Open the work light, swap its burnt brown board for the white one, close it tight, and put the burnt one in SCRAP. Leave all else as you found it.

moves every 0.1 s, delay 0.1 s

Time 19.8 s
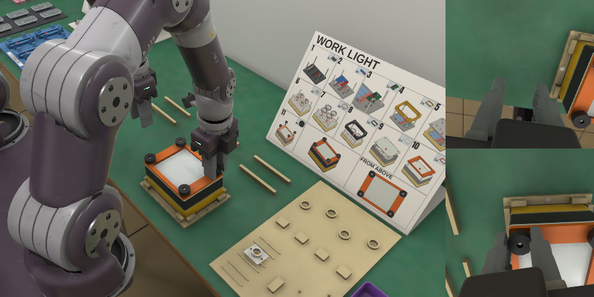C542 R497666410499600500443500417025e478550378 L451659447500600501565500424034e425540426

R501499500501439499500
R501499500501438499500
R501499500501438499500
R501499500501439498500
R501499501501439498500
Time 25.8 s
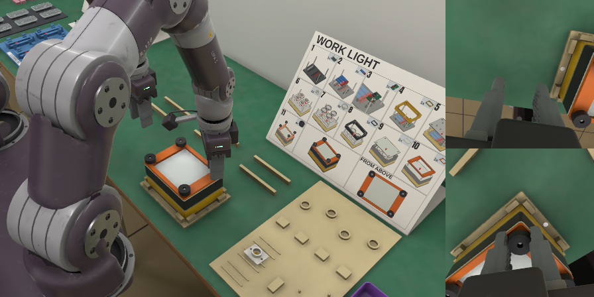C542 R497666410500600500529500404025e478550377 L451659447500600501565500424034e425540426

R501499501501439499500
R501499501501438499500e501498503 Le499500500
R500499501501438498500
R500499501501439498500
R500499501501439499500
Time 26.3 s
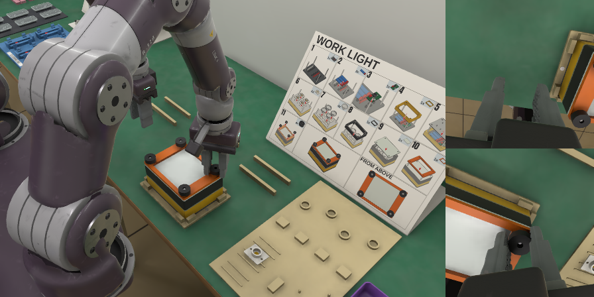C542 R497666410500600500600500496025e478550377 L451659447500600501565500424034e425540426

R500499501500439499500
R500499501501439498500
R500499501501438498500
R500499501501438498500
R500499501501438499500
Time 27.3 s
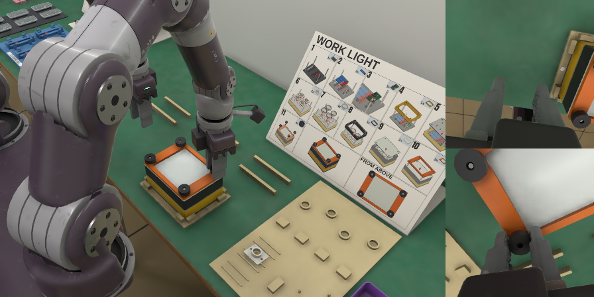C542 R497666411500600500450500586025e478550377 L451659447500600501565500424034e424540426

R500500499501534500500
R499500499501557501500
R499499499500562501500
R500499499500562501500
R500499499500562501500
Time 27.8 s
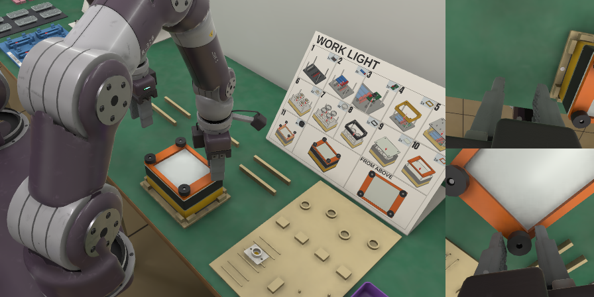C542 R497666411500600501494499600035e478550377 L451659447500600501565500424034e424540426

R499499499500561501500
R499499499500561501500
R499500499500561501500
R499500499500562501500
R500499499500562501500
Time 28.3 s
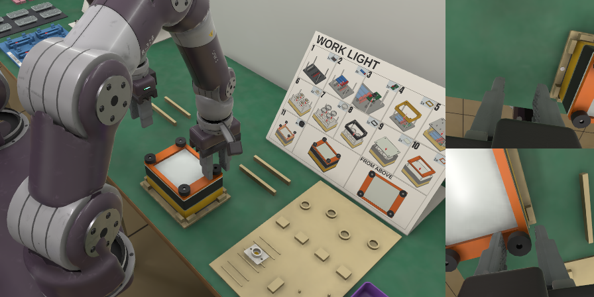C542 R497666411500600501592500538035e478550377 L451659447500600501565500424034e424540426

R500499499500561501500
R499499499500561501500
R499499500500561501500
R500499500500561501500
R500499499500561501500
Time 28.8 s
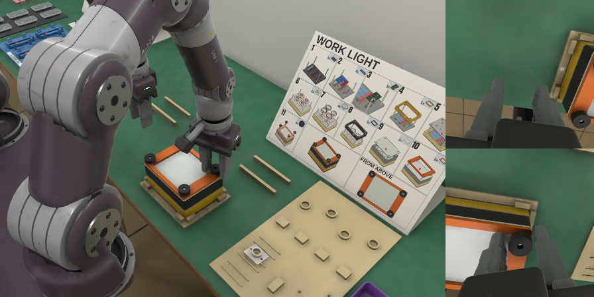C542 R497666411500600501581500442035e478550377 L451659447500600501565500424034e424540426

R499499499500562501500
R499499499500562501500
R499500499500561501500
R500500499500561500500
R500499499500562500500
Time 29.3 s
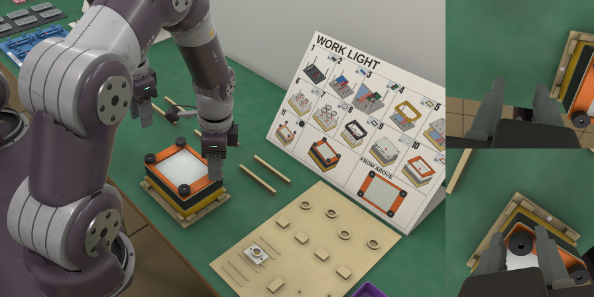C542 R497666411500600500472500404035e478550377 L451659447500600501565500424034e424540426

R499499500501562500500
R499499500501561501500
R499499499500561501500
R500499499500561501500
R500499499500553500481
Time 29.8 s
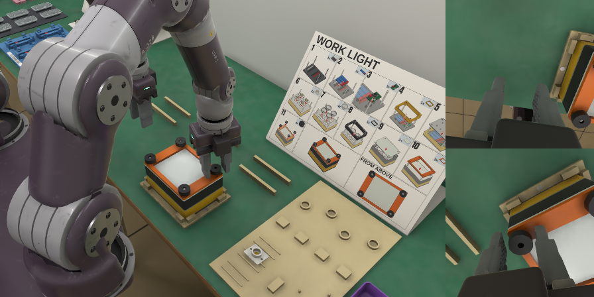C542 R497666411500600500404500473035e478550377 L451659447500600501565500424034e424540426

R500499499500512500500
R500499499500466499500
R500499500500443499500
R500499500500438499500
R500499500501438499500
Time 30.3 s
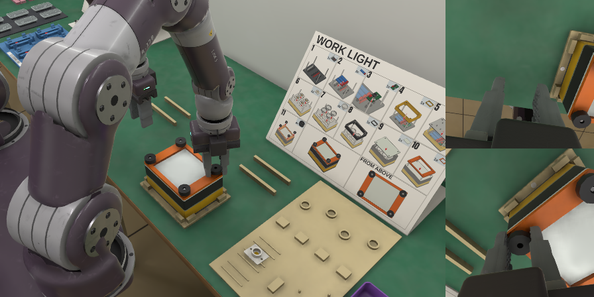C542 R497666411500600500408500461025e478550377 L451659447500600501565500424034e424540426

R500499500501438499500
R501499500501439499500
R501499500501439499500
R501499500501438498500
R501499500501438498500
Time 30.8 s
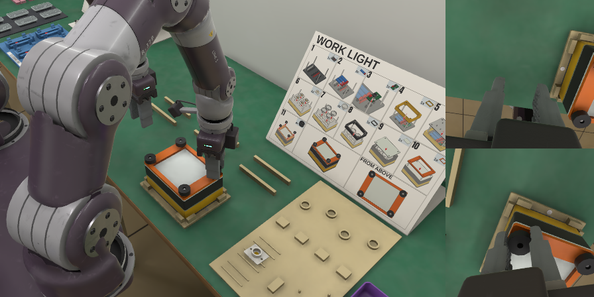C542 R497666410499600500496500400025e478550377 L451659447500600501565500424034e424540426

R501499500501439499500
R501499501501439499500
R501499501501438499500
R501499501501438499500
R500499501501439499500
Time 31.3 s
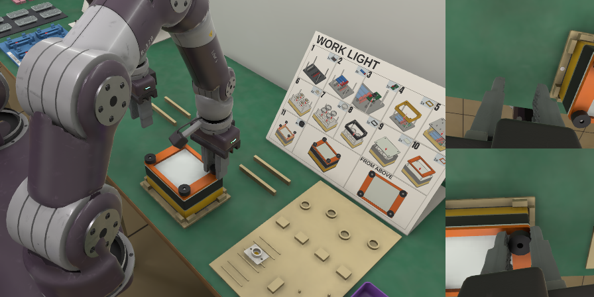C542 R497666410500600500583500444025e478550377 L451659447500600501565500424034e425540426

R500499501501439499500
R500499501501438498500
R500499501501438498500
R500499501501439498500
R500499501501439499500
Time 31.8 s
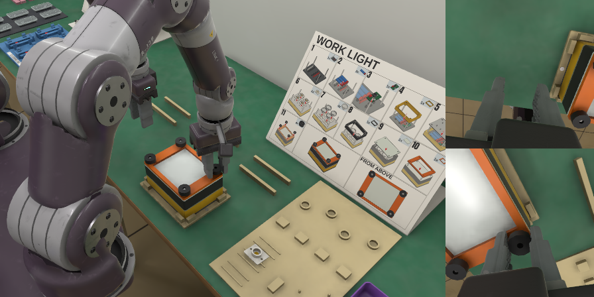C542 R497666410499600500580501559025e478550377 L451659447500600501565500424034e424540426

R500499500501438499500
R500498500501439499500
R499498500501439499500
R499497500500439499500
R500497500500438499500
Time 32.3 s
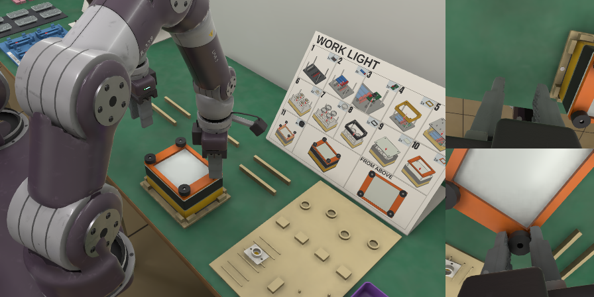C542 R497665410500600500493500600025e478550377 L451659447500600501565500424034e424540426

R500497500501442499500
R499498499501464499500
R499499499500486500500
hold
R500499499500500500500
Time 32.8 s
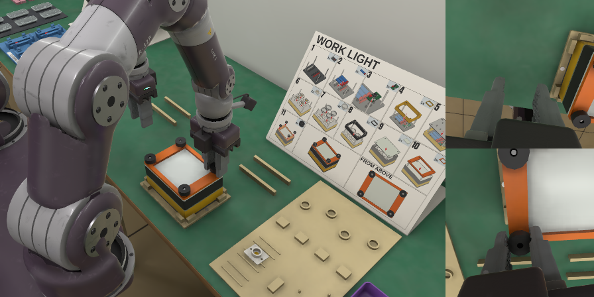C542 R497665411500600501425500566025e478549376 L451659447500600501565500424034e424540426

R500497499500504500500 L500499498
R502490498500521500500 L502498490
R505483497500539500500 L504498481
R510485495500547500500 L507497469
R515492494500549501500 L510496460499499500500
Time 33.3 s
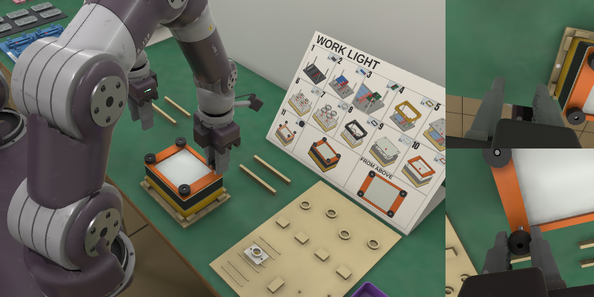C542 R498661410500600501446500584025e477547374 L452659443500600501565501424034e425539424

R518497493500550501500 L511496456
R519499493500550500500 L511496458
R518500493500549500500 L508497466
R517500493500549500500 L505497476
R516501493500549500500 L503498487
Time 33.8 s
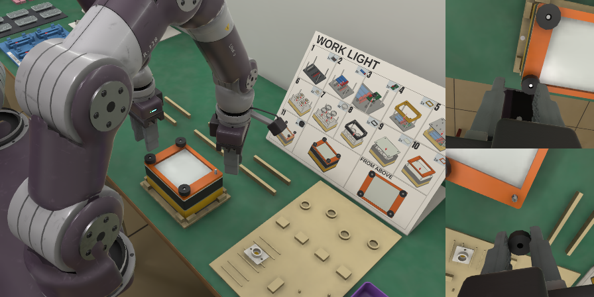C542 R507659407500600501533499594025e482547372 L457657423499600501566501425034e427538413

R516503494500550500500
R515506495500550501500
R513508495500549501500
R511513495500549500500
R509518496500550500500
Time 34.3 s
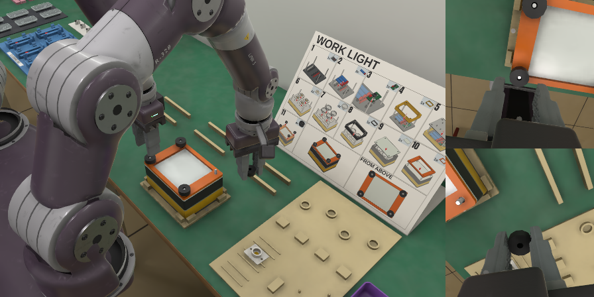C542 R516662404500600501595500532025e487550371 L458657420500600500566500425034e427538411

R506525497500550500500
R503532499500549500500
R501537499500549500500
R500537499501546500500
R499530500501530500500
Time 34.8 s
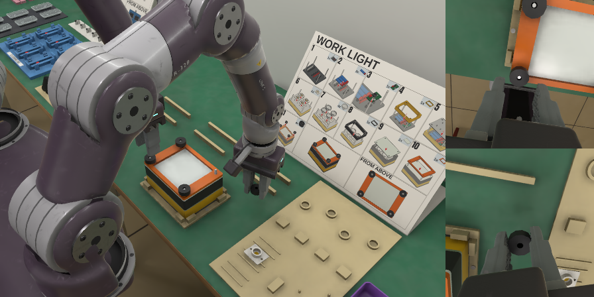C542 R519677403500600500583500445025e494560376 L458657420500600500566500425034e427537411

R499521500
R499511499
R499504499500500499510
R499500500
hold
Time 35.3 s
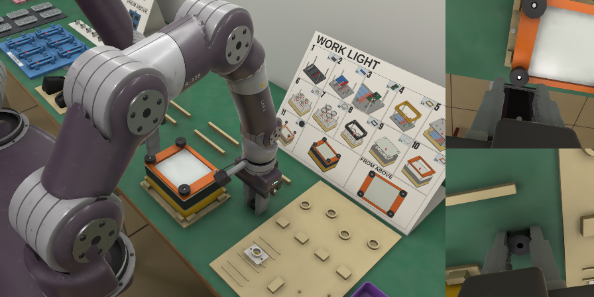C542 R519687403500600500566500425025e496568379 L458657420500600500566500425034e427537411

hold
hold
hold
hold
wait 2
R499490499 L499502500500517500500
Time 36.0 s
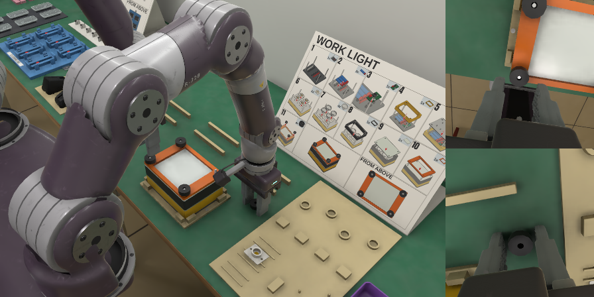C542 R519687403500600500566500425035e496568379 L458657420500600500566500425034e427537411

R499480498 L499504500500534500500
R495470493 L499505499500541499500
R491465486 L499505499500541499500
R485466477500500501500 L499505499501541500500
R481469470 L500505500501541500500
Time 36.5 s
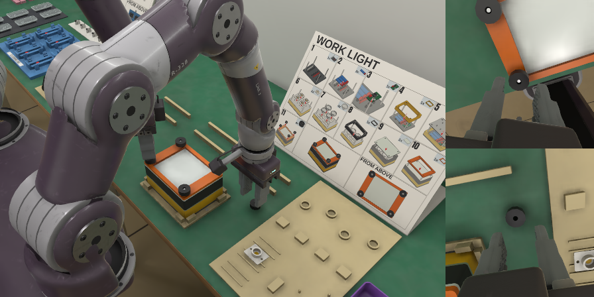C542 R517674399501600501566500425035e493558374 L458659420500600499510499401034e428539412

R480472467 L500505500500541500500
R481474468e485471477 L499505500500541500500e502502502
R484479475 L499505500501541500500
R488485483 L500505500501541500500
R493493491 L499505500500541500500
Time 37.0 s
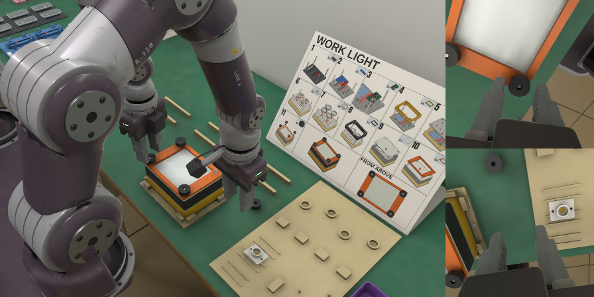C542 R508661385500600501566501425035e485543362 L458662421500600500439500420034e431541412

L499505500500541499500
R499499499 L500508500500541499500
L499509500501541500500
L499506500501541500500
L499502499500539500482
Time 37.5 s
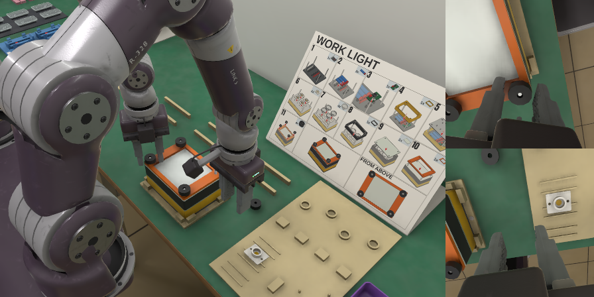C542 R507660383500600500566500425035e483541360 L458666421500600500401500484034e434544413

L499500499500525500500
hold
hold
hold
hold
L500499500500475499500
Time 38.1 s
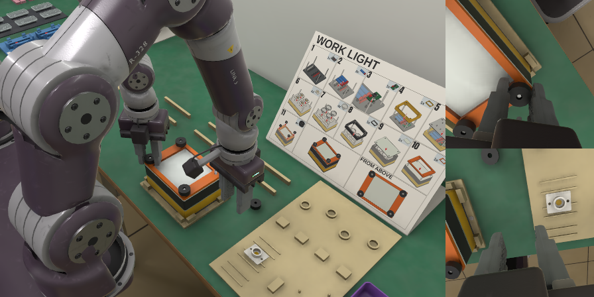C542 R507660383500600500566500425035e483541360 L458667421500600500401500513025e434544413

L500499500500450499500
L500499500500440499500
L500499499500440499500
L500499499500439499500
L500499500500439499500
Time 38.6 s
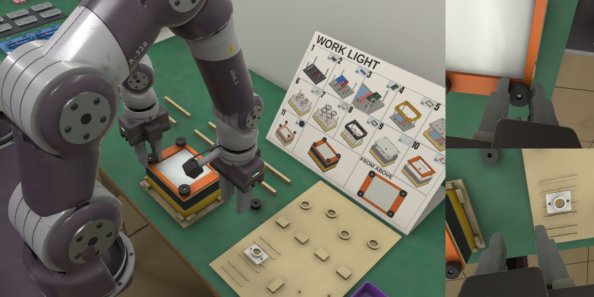C542 R507660383500600500566500425035e483541360 L458667421500600500428500431025e434544413

L500499500500439499500
L500499499500439499500
L500499499500439499500
L500499500500439499500
L499499500500439499500
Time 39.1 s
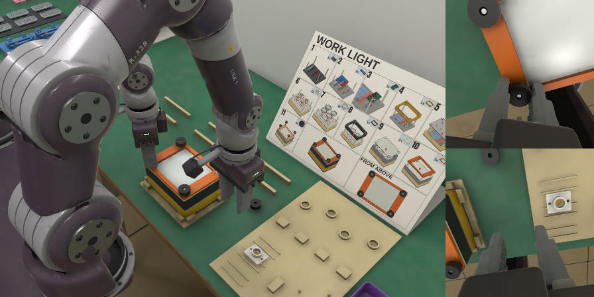C542 R507660383500600500566500425035e483541360 L458667421500600500531500405025e434544413

L500499500500439499500
L500499499499439500500
L500499499499439499500
L500499499500439499500
L500499500500439499500
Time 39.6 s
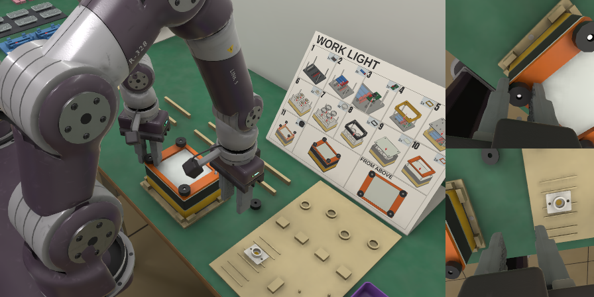C542 R507660383500600500566500425035e483541360 L458667421500600500599500486025e434544413

L500499500500439499500
L500499500500439499500
L500499500500439499500
L500499499500439499500
L500499499500439499500
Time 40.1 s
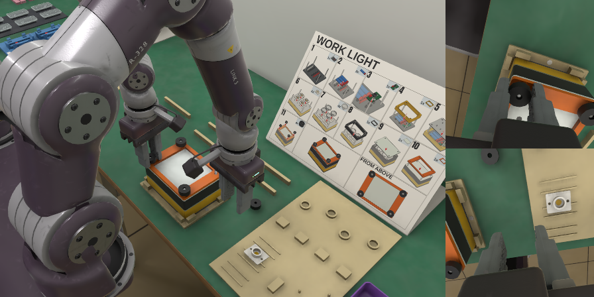C542 R507660383500600500566500425035e483541360 L458667421499600500556500583025e434544413

L500499500500448499510
L500499500500489499509
L499500499500534500500
L498500499500557500500
L498499499500562500500
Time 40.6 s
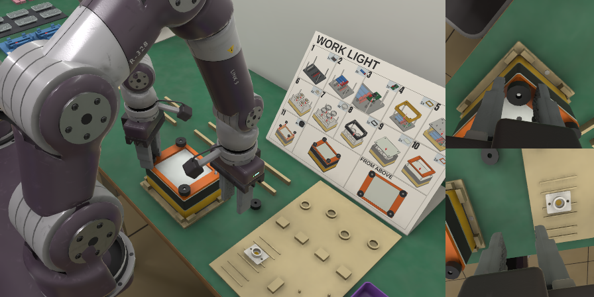C542 R507660383500600500566500425035e483541360 L458667421500600500539500592034e434544413

L498499499500561500500
L499499500501561500500
L500500500500562499500
L499500499500562500500
L499499499500561500500
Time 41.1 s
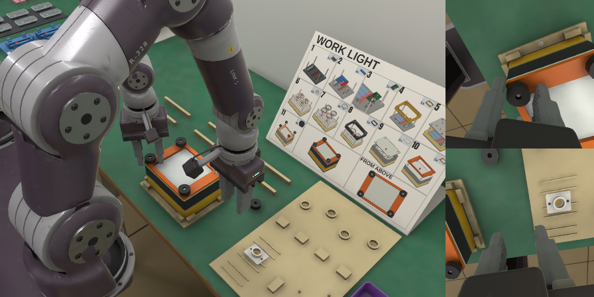C542 R507660383500600500566500425035e483541360 L458667421500600500600500504034e434544413

L499499500501561500500
L499499500501561500500
L499499500500562500500
L499499500500562500500
L499500500501561500500
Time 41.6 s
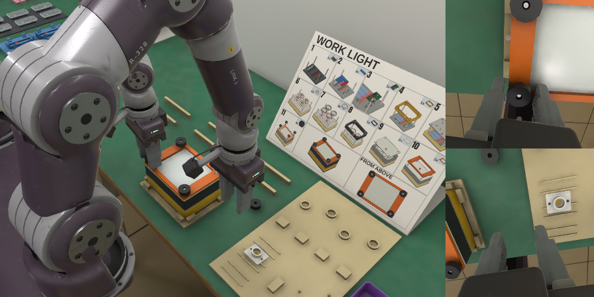C542 R507660383500600500566500425035e483541360 L458667421500600500537499407034e434544413

L499500499501561500500
L499499499500561500500
L499499499500561500500
L499499500501562500500
L499499500501562500500
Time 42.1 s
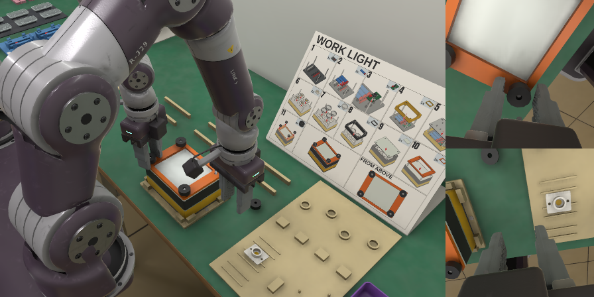C542 R507660383500600500566500425035e483541360 L458667421500600499441500419034e434544413

L499499500501561500500
L499499499500561500500
L499500499500561500500
L499500500500561499500
L499499500501562499500
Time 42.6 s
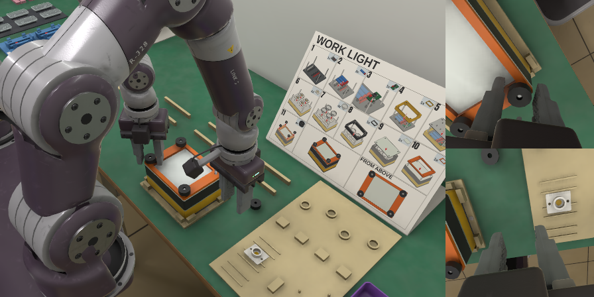C542 R507660383500600500566500425035e483541360 L458667421500600500402500518034e434544413

L499499500501562500500
L499499499501553500482
L499499499500511500500
L500499499499466500500
L500499500499443500500
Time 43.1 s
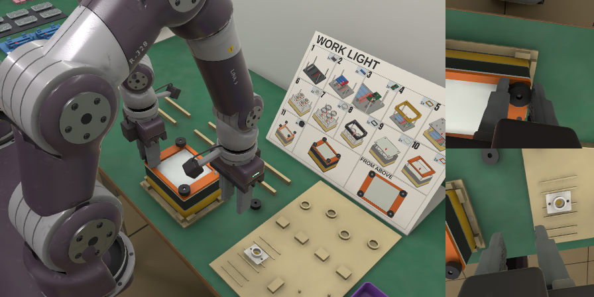C542 R507660383500600500566500425035e483541360 L458667421500600500432500574025e434544413

L500499500500439499500
L500499499500438499500
L500499499500438499500
L500499499500439500500
L500499499499439499500
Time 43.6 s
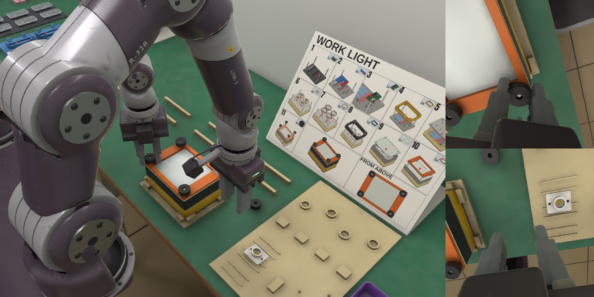C542 R507660383500600500566500425035e483541360 L458667421500600500404500472025e434544413

L500499499499438499500
L500499499500438500500
L500499499500439500500
L500499499500439500500
L500499499499439499500
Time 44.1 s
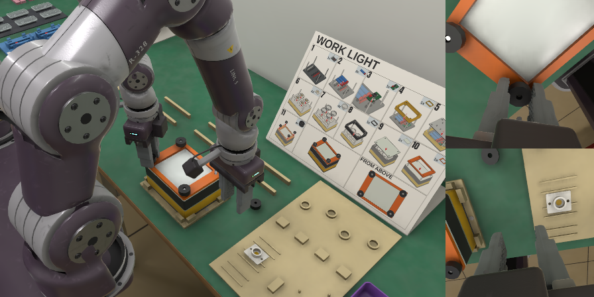C542 R507660383500600500566500425035e483541360 L458667421500600500484500401025e434544413

L500499500499438499500
L500499500499438500500
L500499499499439500500
L500499499500439499500
L500499500500438499500
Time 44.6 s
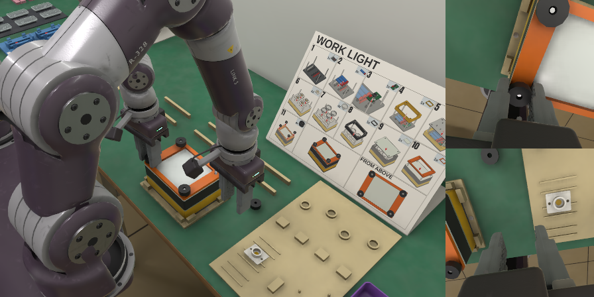C542 R507660383500600500566500425035e483541360 L458666421500600500582500443025e434544413

L500499500500438499500
L500499500499439499500
L500499500499439499500
L500499500500438499500
L499499500500438500500
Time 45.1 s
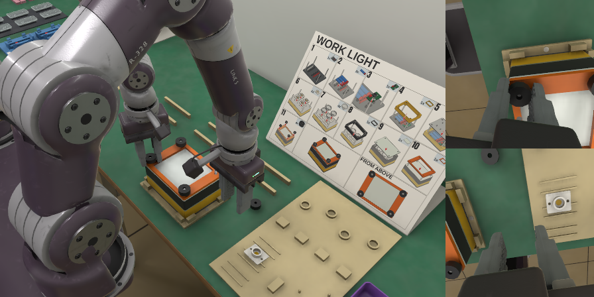C542 R507660383500600500566500425035e483541360 L458666421500600499587501549025e434544414

L499499500500439500500
L499499500500439500500
L499499500500443500500
L499499499500464500500
L499499499500486500500
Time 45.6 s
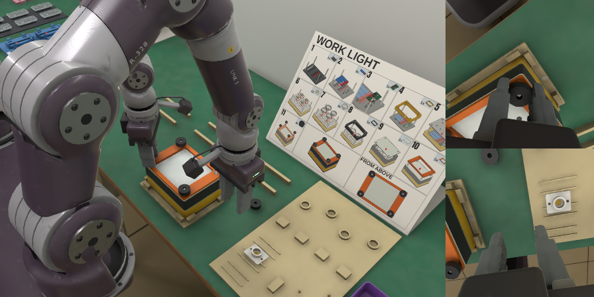C542 R507660383500600500566501425035e483541360 L458666421500600500500500600025e434544414

hold
hold
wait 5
L498499499500525500510
L498499499500550500500
L499499499500561500500
